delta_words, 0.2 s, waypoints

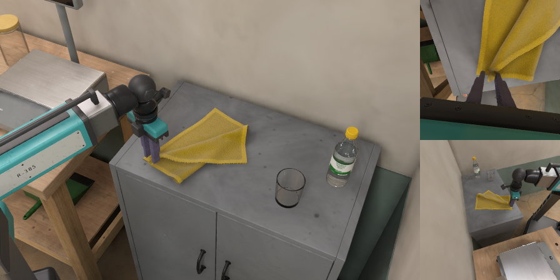R -177 1046 901, 0 100 0, 71 0 -71, 25. Camera 1106, 0 73 68, 100 0 0

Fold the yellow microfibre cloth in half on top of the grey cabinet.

R right 60 up 50 cw 8
